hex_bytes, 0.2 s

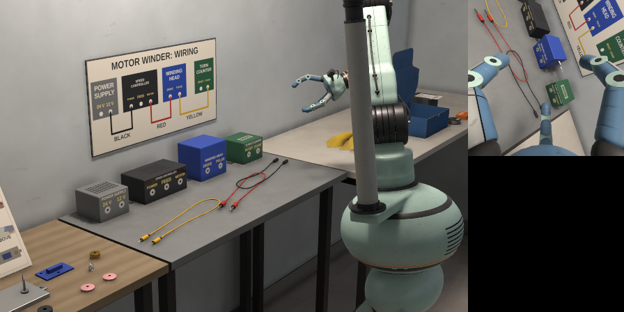R 235 537 2271, -90 42 -9, -20 -22 96, 106, tips 0 -64 147, 52 30 147, -52 30 147. Base. Camera 1616, 0 31 95, 100 0 0

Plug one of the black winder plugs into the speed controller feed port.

7808EA89979F5556F86358008448017B27D180084E7D1800800800800
